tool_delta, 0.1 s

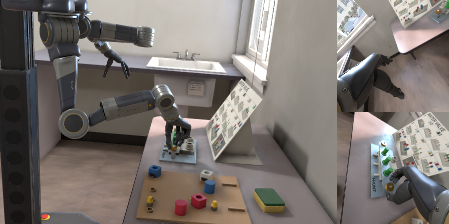R 59 487 1237, 0 100 0, 61 0 79, 37, tips 15 20 124, 24 73 125, 7 73 125, -9 40 66, -22 39 59. L -250 351 1809, 0 100 0, -99 0 -10, 96, tips 15 12 123, 21 -106 124, 4 -106 125, -13 -107 122, -28 -104 102. Base. Camera 556, 2 28 96, 100 -8 0

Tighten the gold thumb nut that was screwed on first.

R501501508500500500499t500500500i500500500m500500500r500500500l500500500 L500500500 B500500500
